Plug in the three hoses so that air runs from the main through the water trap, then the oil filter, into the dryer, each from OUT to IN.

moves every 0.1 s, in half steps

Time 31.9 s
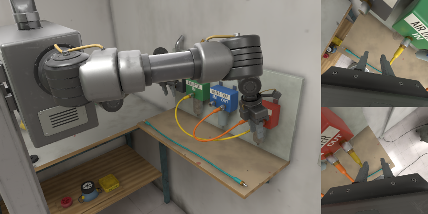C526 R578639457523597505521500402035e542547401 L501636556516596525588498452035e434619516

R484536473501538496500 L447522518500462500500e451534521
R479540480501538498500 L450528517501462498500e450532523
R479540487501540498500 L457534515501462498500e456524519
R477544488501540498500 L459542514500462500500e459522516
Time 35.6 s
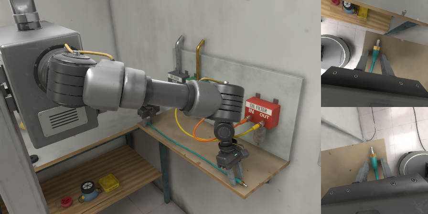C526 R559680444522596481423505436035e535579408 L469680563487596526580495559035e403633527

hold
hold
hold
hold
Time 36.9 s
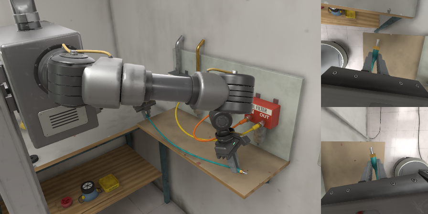C526 R557665444527596487440506421014e539570402 L469666560506594533590480539014e396636524

R489436507503466499500e515436480 L507434485505536487500
R492436518503464499500 L511436493503536491500
R491434533503462499500 L513434500501538496500
R488432542503462499500 L515434507502538501500
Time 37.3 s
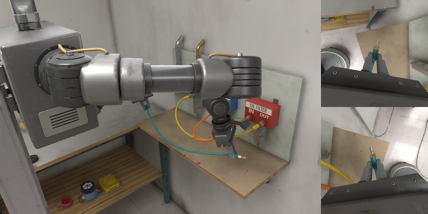C526 R555652449530595497463509408014e542558398 L471652559520593531596475513014e398638515

R482436553504462499500e502450511 L515436511501540503500
R477446562502462501500e500444532 L514448513501540503500
R471456573502462501500e494454542 L516460514501540503500
R466468581502462501500e492472550 L518472515501538503500
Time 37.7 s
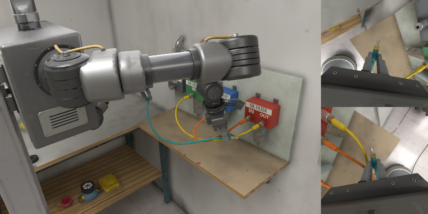C526 R550641462529595507489510401014e542548404 L475642562527593525596476486014e410635509

R462480588504462501500 L518484517501540503500
R460484594504462501500 L518490515501540503500
R457488595504462501500 L518494515503540503500
R455490597502462501500 L516496514503540503500
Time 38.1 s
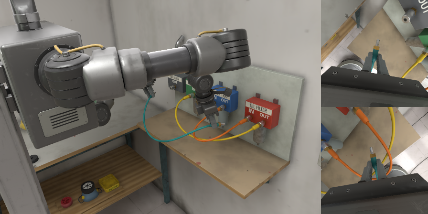C526 R542638481526595516516512402014e539547415 L478640565531593518589478459014e419632507

R453490594502462501500 L516496514501538503500
R453490596503460499500 L516496514501538503500
R455490597504460499500 L518494517503540503500
R460494594504462501500 L520496515503540503500
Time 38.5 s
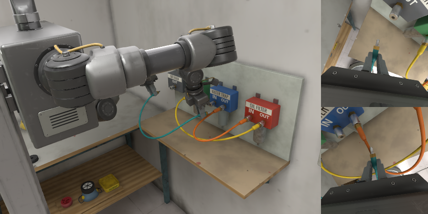C526 R532636501520595524542514410014e534547428 L482639568533594510574481436014e426627508

R477500592504466501500 L528498522504536506500
R497510583502470501500 L537502529506530506500
R514516564502478501500 L538502532506522506500
R522518541502486501500 L533502526507514504500
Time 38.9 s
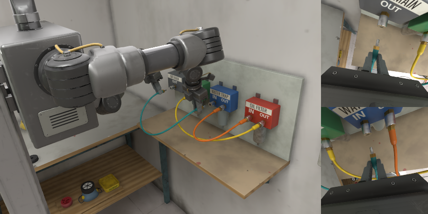C526 R532639516514595528558515420014e528549440 L489640574530595507561486422014e431622515

R518512517 L518502515
L508500503
hold
L498496499500500500500
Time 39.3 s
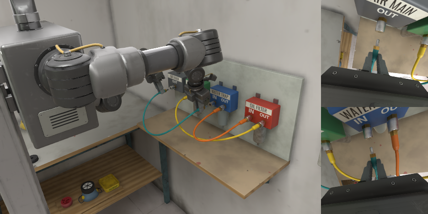C526 R534640517514595529560515421014e527551441 L491640575530595508560488421014e431621518

hold
hold
R501500503
L500500500
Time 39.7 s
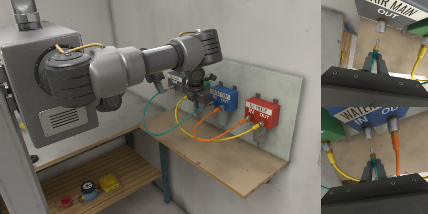C526 R534640518514595529559515421014e527551441 L491640575530595508560488421014e431621519

hold
hold
hold
hold
